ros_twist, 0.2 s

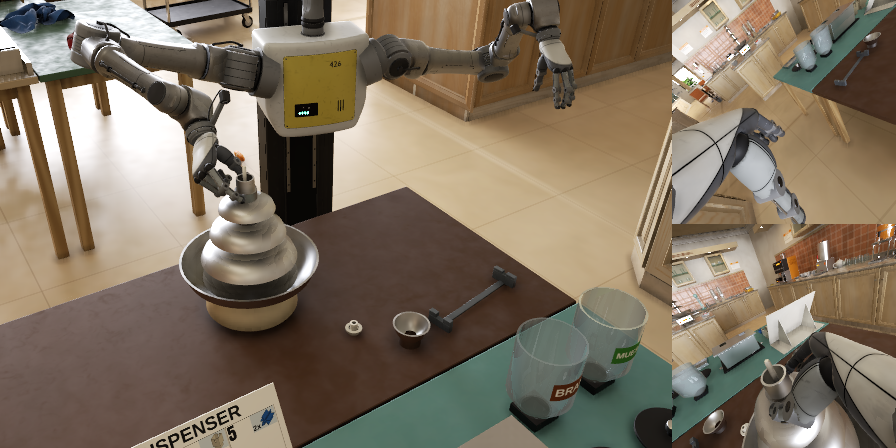R 653 -352 303, 49 61 -62, 77 -64 -2, 25, tips 14 20 134, 17 75 136, 7 48 68, -11 47 60. L 386 575 293, 0 0 -100, -100 0 0, 104, tips 9 10 133, 25 -112 135, 7 -113 135, -11 -113 131. Base. Camera 1855 -613 1022, -78 30 -55, 35 94 2

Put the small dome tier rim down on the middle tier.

right_twist: {linear: {x: 0.000, y: -0.001, z: -0.020}, angular: {x: 0.00, y: 0.00, z: 0.00}}
right_gripper: {position: 0.010}
right_thumb: {thumb_x: 0.000, thumb_y: 0.000, thumb_z: 0.000}
right_index: {index_x: 0.000, index_y: 0.000, index_z: 0.000}
right_middle: {middle_x: 0.000, middle_y: 0.000, middle_z: 0.000}
right_ring: {ring_x: 0.000, ring_y: 0.000, ring_z: 0.000}
left_twist: {linear: {x: 0.000, y: 0.000, z: 0.000}, angular: {x: 0.00, y: 0.00, z: 0.00}}
left_gripper: {position: 0.104}
left_thumb: {thumb_x: 0.000, thumb_y: 0.000, thumb_z: 0.000}
left_index: {index_x: 0.000, index_y: 0.000, index_z: 0.000}
left_middle: {middle_x: 0.000, middle_y: 0.000, middle_z: 0.000}
left_ring: {ring_x: 0.000, ring_y: 0.000, ring_z: 0.000}
cmd_vel: {linear: {x: 0.000, y: 0.000}, angular: {z: 0.00}}
